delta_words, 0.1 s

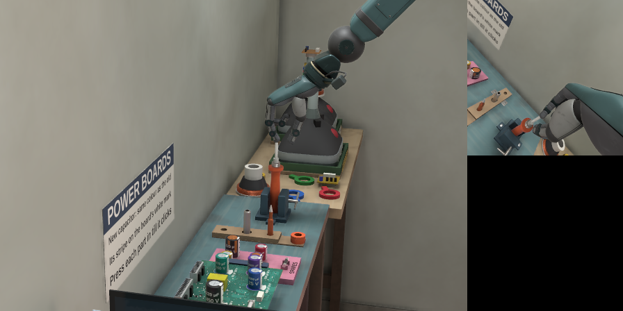R 112 473 1598, -5 100 0, -99 -5 13, 7, tips 15 29 125, 16 59 125, 7 44 75. Camera 657, 0 31 95, 100 -2 0

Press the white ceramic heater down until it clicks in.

R right 5 down 28 near 1 tipright 3 open 6t500500500i498514503m500500500
